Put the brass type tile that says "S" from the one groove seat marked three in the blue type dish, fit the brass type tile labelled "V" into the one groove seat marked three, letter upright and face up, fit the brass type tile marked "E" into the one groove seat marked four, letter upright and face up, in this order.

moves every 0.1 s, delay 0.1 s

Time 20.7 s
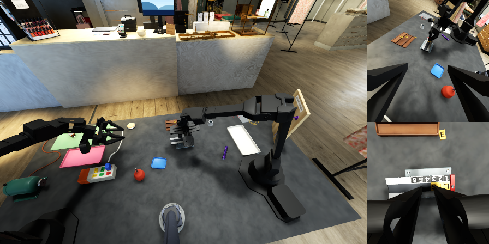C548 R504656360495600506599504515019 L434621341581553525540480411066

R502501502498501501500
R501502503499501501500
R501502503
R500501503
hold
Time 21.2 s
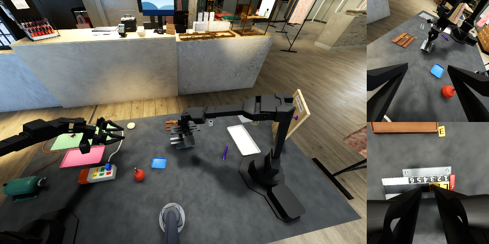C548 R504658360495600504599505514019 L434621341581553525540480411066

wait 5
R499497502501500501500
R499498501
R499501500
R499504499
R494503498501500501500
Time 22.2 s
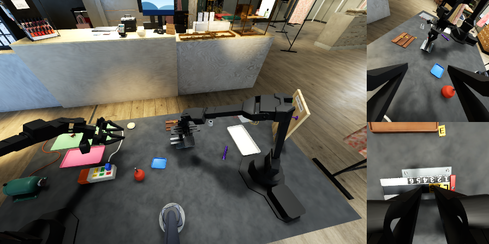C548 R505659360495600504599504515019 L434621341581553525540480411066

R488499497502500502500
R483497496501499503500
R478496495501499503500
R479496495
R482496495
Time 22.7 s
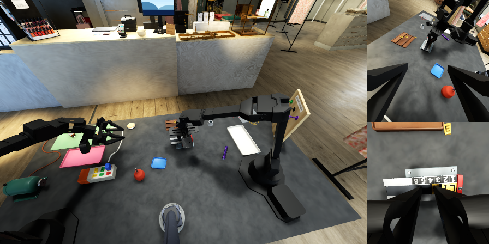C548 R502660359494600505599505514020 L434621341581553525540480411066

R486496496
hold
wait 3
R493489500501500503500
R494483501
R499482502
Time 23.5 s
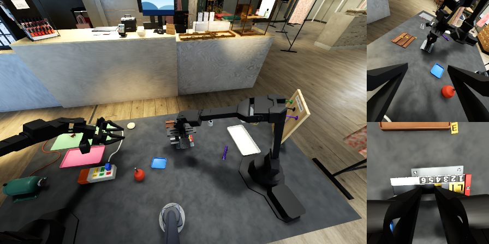C548 R499660359494600505599505515020 L434621341581553525540480411066

R504483503
R506483504
R508486504
hold
R502488503
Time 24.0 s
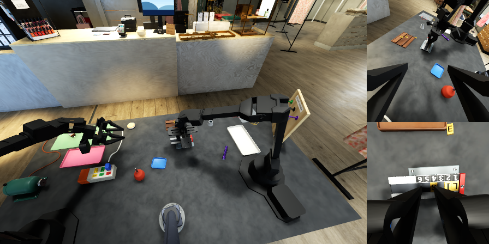C548 R501659359495600504599505515019 L434621341581553525540480411066

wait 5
R499488503502500503500
R499489504
R500491504
R501492504
R502497504502500502500
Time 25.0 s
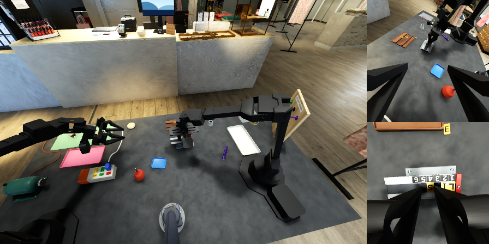C548 R503659359495600505599505515019 L434621341581553525540480411066

R502502504501501501500
R501502504
hold
hold
R501500503501501500490
hold
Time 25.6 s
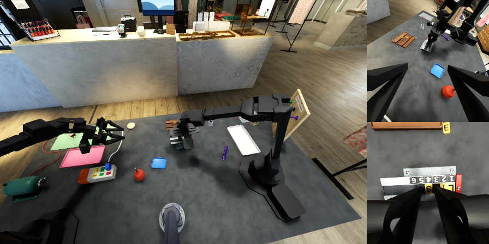C548 R503660359494600505599505515020 L434621341581553525540480411066

R500500503
hold
R499500503500501501497
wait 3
R493497501501500502500
R488494499501500503500
R482494498
R476493496
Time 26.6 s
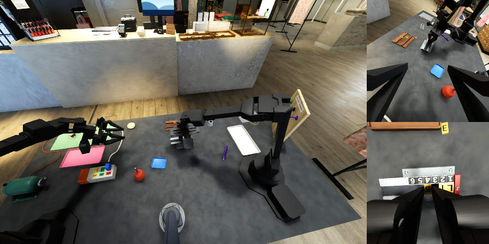C548 R504660359495600505599504514011 L434621341581553525540480411066

R472493496
R469493495500499502500
R468493495
R468493494
R468493494500499502500
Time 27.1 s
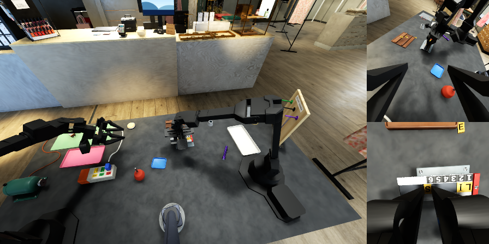C548 R495660358495600505599505515011 L434621341581553525540480411066

R468493494
R470494494
R473495494500499501500
R473494494
R473493493
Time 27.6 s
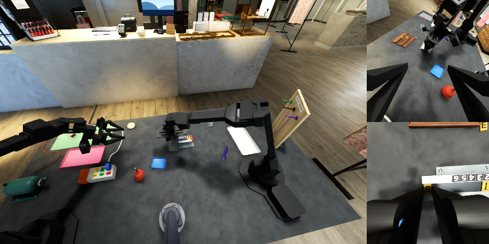C548 R486660356495600505599504515011 L434621341581553525540480411066

R473490492
R475485489500501502500
R478479482500505502500
R481477472499511501500
R482479459499517500500
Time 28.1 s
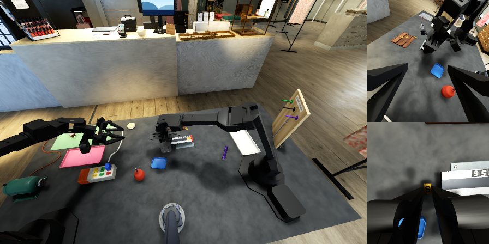C548 R479659353496600504599503514011 L434621341581553525540480411066

R481482448499522498500
R480486441499524498500
R480489440500524497500
R482493448501522498500
R486499459501518499500
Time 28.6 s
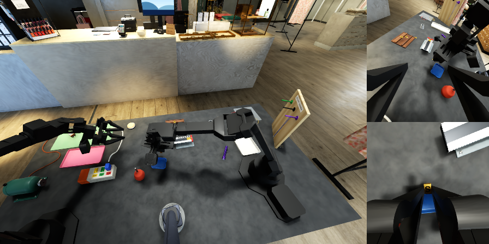C548 R473656335503600503599498483011 L434621341581553525540480411066

R491507475501512500500
R495513488501507501500
R495512496
R496510499
hold
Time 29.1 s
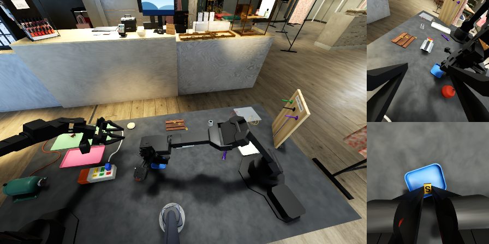C548 R471661324506600503594495467011 L434621341581553525540480411066

R498500499
hold
hold
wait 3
R498497499
R498500499
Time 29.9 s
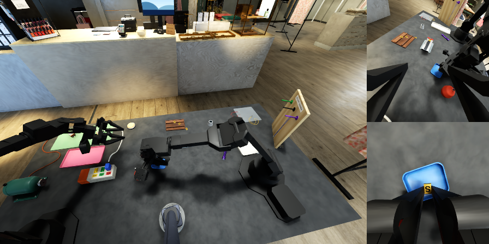C548 R471664324506600503594495466011 L434621341581553525540480411066

R499504499500501501500
R500507499
R500507499
R499505499
R499502500
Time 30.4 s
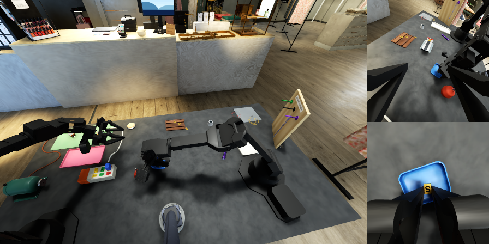C548 R471667324506600503594495466011 L434621341581553525540480411066

hold
R499499500
hold
hold
R498496500500500501510
R497492500500500502500
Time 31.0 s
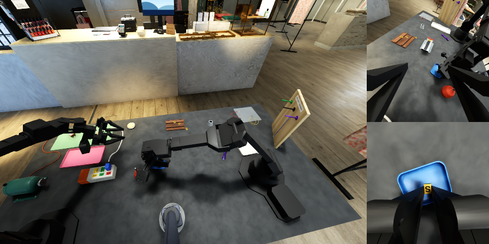C548 R471668324506600503594495466011 L434621341581553525540480411066

R495484501500500503500
R493475502500500504500
R493464501
R493455500500499505500
R493452501
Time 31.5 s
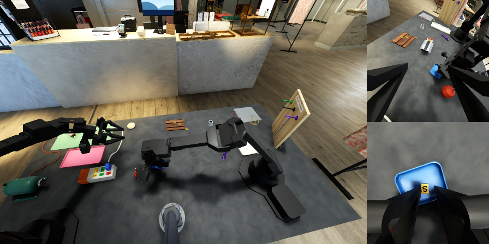C548 R471666324507600503594494466021 L434621341581553525540480411066

R492452501
R492459501500499506500
hold
hold
hold
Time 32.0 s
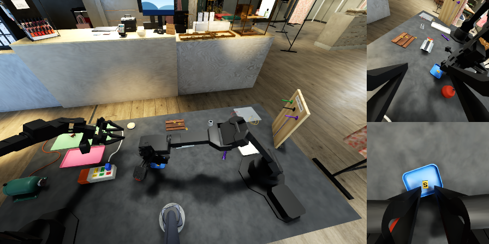C548 R471659324508600502594493467021 L434621341581553525540480411066

R496479509500501506540
R500481519500503506540
R506480536500506508540
R512478554501508509536
R513473567501510511500
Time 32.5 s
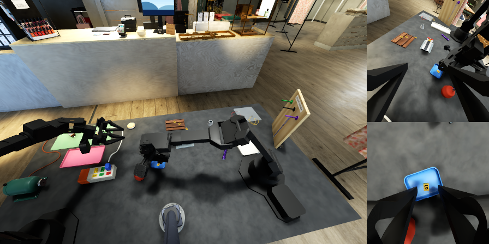C548 R472659327507600502594494465039 L434621341581553525540480411066

R514470574502511512500
R515467574503512512500
R515465573503512512500
R515462573504511513500
R514461574505511513500
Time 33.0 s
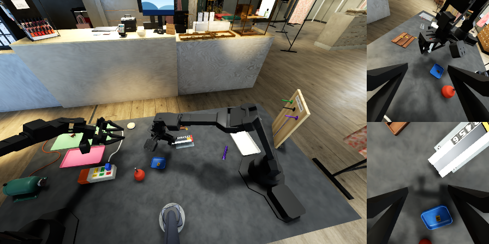C548 R478654354497600503588504452066 L434621341581553525540480411066

R516465574505511512500
R518471572505511511500
R516472571506510511500
R513470568507509511500
R508469558507508510500
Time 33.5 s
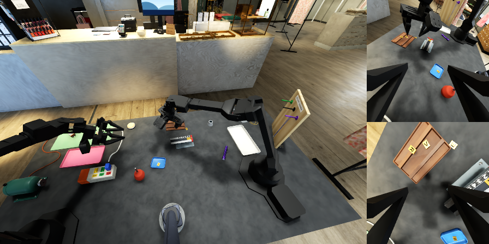C548 R485650378490599507580512441066 L434621341581553525540480411066

R505472544
R501478528504503506500
hold
hold
hold
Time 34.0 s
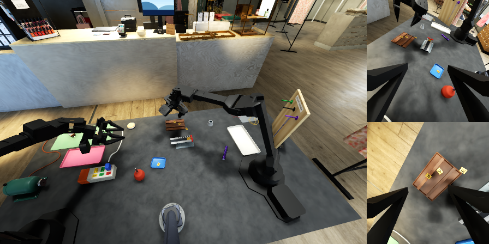C548 R490645396483598513573521435066 L434621341581553525540480411066

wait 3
R499485502500507503460
R503482499498515504460
R507479498494530505460
R511476498492542506468
R515472498490552506500
